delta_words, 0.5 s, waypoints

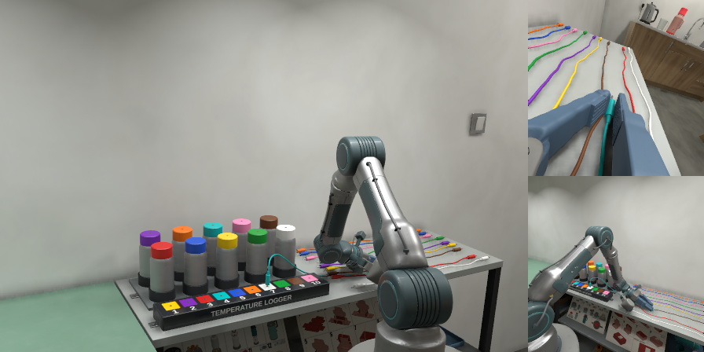R 428 672 1667, 86 37 36, 40 -4 -92, 11. Base. Camera 691, 1 22 98, 100 -3 0

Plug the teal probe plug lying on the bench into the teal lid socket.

R left 29 up 62 near 26 tipnear 3 cw 3 tipleft 4 close 11 B500500500
